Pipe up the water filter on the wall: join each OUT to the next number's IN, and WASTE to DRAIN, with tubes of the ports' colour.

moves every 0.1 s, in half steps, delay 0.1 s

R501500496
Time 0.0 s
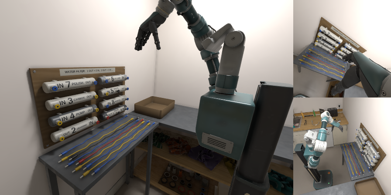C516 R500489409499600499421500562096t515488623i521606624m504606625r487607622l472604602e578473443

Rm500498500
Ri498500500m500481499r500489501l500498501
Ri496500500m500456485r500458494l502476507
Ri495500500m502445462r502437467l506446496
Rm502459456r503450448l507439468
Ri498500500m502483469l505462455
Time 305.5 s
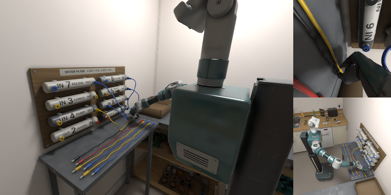C516 R486627535534572561413500549001t515536624i516559625m507544566r491540559l479540553e554546463

Rm500500497
Rm500501498r499501499l500501499
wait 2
Rt501510497i501490497m499501499r500501499l500501499
Rt501509497
R503496497r500501499
R503492497i501491497r500501499
Rt501507498i501492498
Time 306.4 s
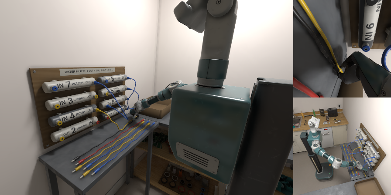C516 R486627535534572560413501549002t515536624i516560626m506546563r490542556l478542551e554546463

Rt501504499i501495499m500499501r500500501l500500501
Rt501503499i501496499m500499503r500499502l501499502
Rm500499504r500499503l501499503
R500496497t500506499i501494498r500499503
R500486497t500510497i501490497m500500501r500500501l500500501
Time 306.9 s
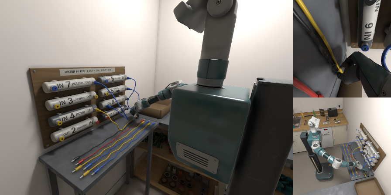C516 R486626535534572560413501549003t516535624i516560626m506544565r490542558l479541553e554546463

R500476494t500512496i501489496m500500498r500501499l500500499
R500464492501498499500t501512496i502488496r500501498l500501498e506478503
R497458489501496496500i502488496m500501497r500501498e507472502
R489452477504492493500t501513496i502487496r499501498e503474503
R482450464507490487500t501512496i501488496l500500499e499472501
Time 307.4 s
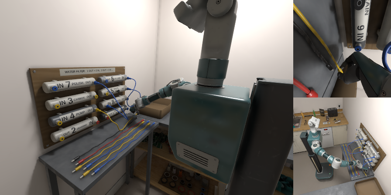C516 R486619534534571561412501547001t515536624i516559626m506545564r490543558l478542552e556541464

R475448451512488483500t502514495i503486495e493472498
R473448443513484482500t502517494i503483494r500500499e490472498
R471448439515482480500t502519493i503481492e496480499
R471446439513482479500t502521492i503479491e496486499
R474444442512480480500t503524491i505477490e496480499
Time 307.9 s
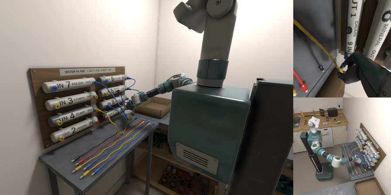C516 R479606522535559573407510536001t515536624i516559625m506545563r490543556l478542551e556534464

R478442443510478482500t503525489i505476489e499472499
R484440449509476483500e507468499
R488436453506474486500i505475489e514460497
R495436460502474487500t502521492i504478491
R501432466497474489500t502518493i504481492
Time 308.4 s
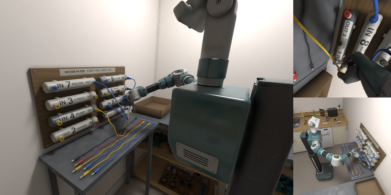C516 R473590509526547584404523517000t515537624i516559625m506545563r490543556l478542551e558526464

R503434472493472490500t501512497i502487496m500500499
R505436473493472490500t501512496i499486495
R506442477490474490500t501512497i499488496
R503448477489474491500t501513496i501487496
R500452477487472493500t502515495i503485495e530474494
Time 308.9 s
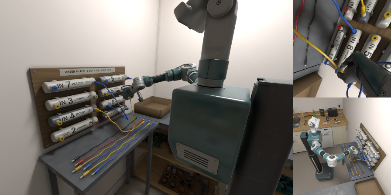C516 R473573502509550586406532491002t515536624i516559626m506545562r490543556l478542551e569517463

R498456474486472491500t502518493i503482493m500500501
R494462470486474491500t502521492i503479491
R487470466487474493500t503523491i504477490
R481476460487474493500t503525490i505475489
R477480456487472493500t503523491i505477490
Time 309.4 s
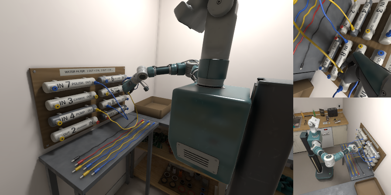C516 R470563495492560580414536464001t515536624i516559626m506545563r490543556l478542551e574511461

R473484454487472493500t502516495i503484495
R470488451487472493500t501513496i502487496e476494498
R466492450487472493500
R463496447489472491500i502486495
R463500450489474491500
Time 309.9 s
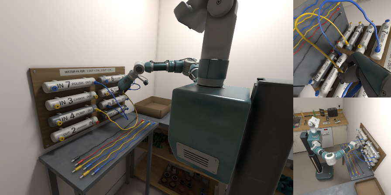C516 R462560483476570568429535439001t515536625i516559626m506545563r490543556l478542551e569510461

R461500454490474493500
R464500460492476491500
R467502465493478493500e456504495
R468500478496482496500
R470500490499486496500
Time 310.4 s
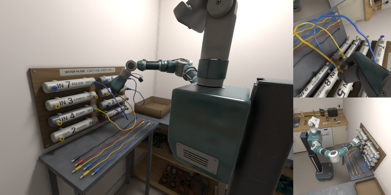C516 R451561472468577555448534422001t514536625i516559626m506545563r490543556l478542551e557511460

R475500500500490497500
R479500504500492497500
R489498503500496500500
hold
hold
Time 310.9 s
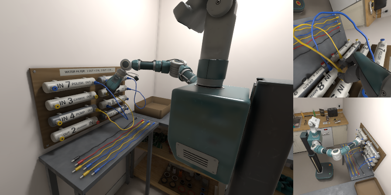C516 R445561472465578551456535417001t514536625i516559626m506545563r490543556l478542551e550513459

hold
hold
hold
R497498500499506496500
R494498503496512493500t502512496i502488496
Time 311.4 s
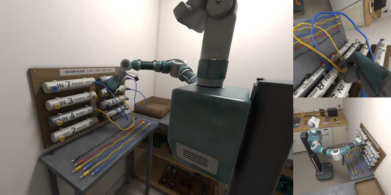C516 R445561472465578551456534417001t514536625i516559626m506545563r490543556l478542551e550513459

R491498503t502511497i502489497
R493500501t502510497
R496498501t501510497i502490497
R494498500t501509497
R494498500m500500501r500500501l501500501
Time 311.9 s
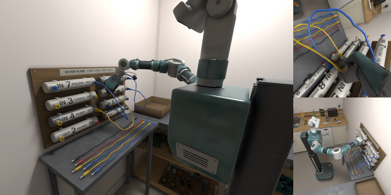C516 R443561473470580551453534419002t515536625i516559626m506545563r490543556l478542551e546512458

R493500501
Rt500511497i501490497
Rt500513496i501489496
Rt500514496i501487496m500500499r500500499l500500499
Rt500515495i501486495
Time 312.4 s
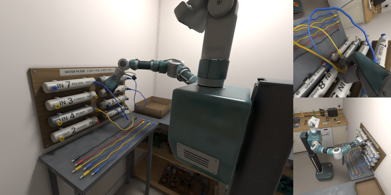C516 R443561474470581551453534419002t516535625i516558626m506545564r490543557l479542552e545513458

Rt500517494i502484494
R496496499
hold
hold
hold
hold
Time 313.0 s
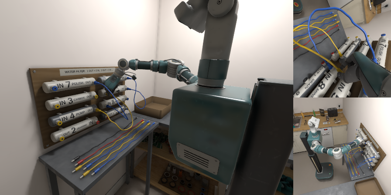C516 R443561474470581551453534419001t516536625i516558626m506545563r490543556l478542551e545513458

hold
hold
R497496497
R500496497
R500496497
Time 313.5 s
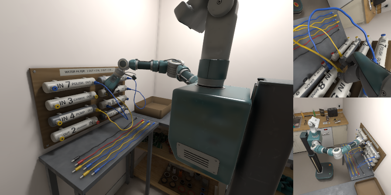C516 R443561473470581551453534419001t516536625i516558626m506545563r490543556l478542551e545513458

R501496496
R504496493
R507498493t500516495
R507498493t500511497i502489497
Rt500508498i501492498
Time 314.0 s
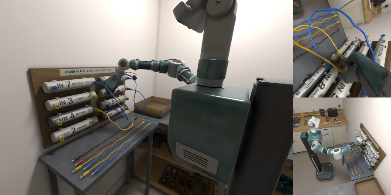C516 R443561473470580551453534419001t514535625i516558626m506545563r490543556l478542551e546513458

Rm500500501r500500501l500500501
Rm500499502
Ri502491497
hold
R499498496497506494500
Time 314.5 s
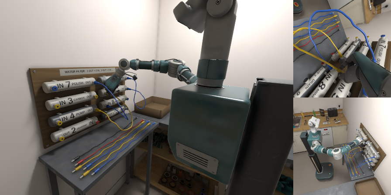C516 R444561473470580551453534419001t513535625i516559626m506544564r490543557l478542552e547512458

R497496497492516486500e469486485
R494496497489524480500
R492496497488526479500t502509497r500500501l501499501
R492498500490520481500
R493498501
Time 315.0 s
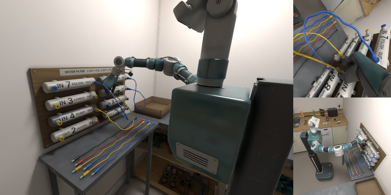C516 R443561473492588547444535425001t514535625i516559626m506544565r490543558l478541553e537510454

R496498501
R496498501
R494498500
R494500500t502510497i500490497
Rt502512496i501489496m500501499r500500499l500501499
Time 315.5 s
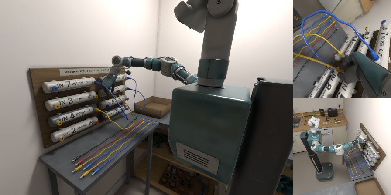C516 R442561474494588546444535425001t515535625i517558626m506544565r490543558l479541553e535510453

Rt501514496i501488496r500500498
Rt501512497i502489497m500501499
Rt500509498i501492498
Rt501510497i502490497
R501498496500502500500t500508498i501491497
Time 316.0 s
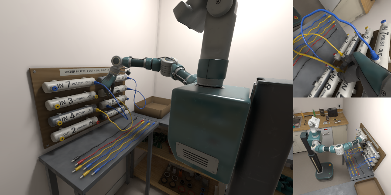C516 R442561474493588547444535425001t515536625i516559626m506545564r490542557l478542552e534510453

R500498497t501513496i502486495m500499501r500500501
R500498497500500500500t501517494i503482493m500499500
R497496497t501518493r500501500
R496496499m500500499l500500499
R494498500t502519493i503481492r500500499
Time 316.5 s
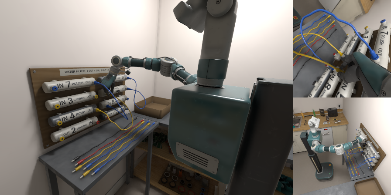C516 R441561474494588546443535425000t515536625i516558626m506544564r490543557l478542552e534510453

R493500501t502523491i504477490
R492500500t502526489i504474488
R490498501t503529487i506472486
R490498501t503532485i506469484
R490500501t503535482i507467481
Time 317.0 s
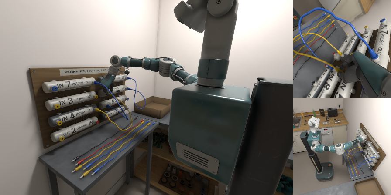C516 R440561475494589546444535425000t516537625i516557626m507545563r490543556l478542551e532511452

R489502503
R487502504
R487502507t501535482i506468482
R486502508
Rt501535482
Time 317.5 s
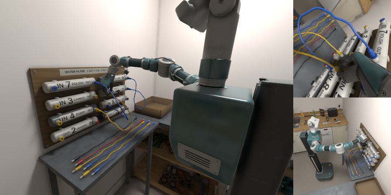C516 R439560475494589546444535425000t519537625i517556625m507545563r490543556l478542551e529512451

hold
Rt500530486i505473486
Rt499519492i503483492l501500501
Rt498514495i502488495m500500502r500500501
Rt496502500i500499500m500499511r500498509l501497508
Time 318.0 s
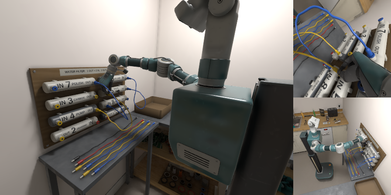C516 R437559475494588546443535425000t519542623i517551624m507545563r490543556l478542551e528512450

R499510501t496503499m500499510l501498507
R499504499t496499500i500501500
R503500494t496494501i499506501m500500502l500500502
R510504490t497490501i499509501m500500501r500500501
R521508488t497490501l500500501
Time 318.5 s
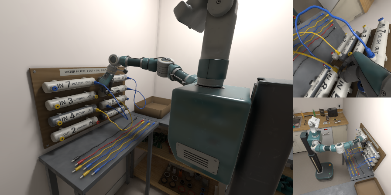C516 R438560475494588546443535425000t516537624i516558625m507543574r490541565l479539559e530511451

R540514484t499491500e543492519
R546516481t500495500e548492521
R530508485t501500500
hold
hold
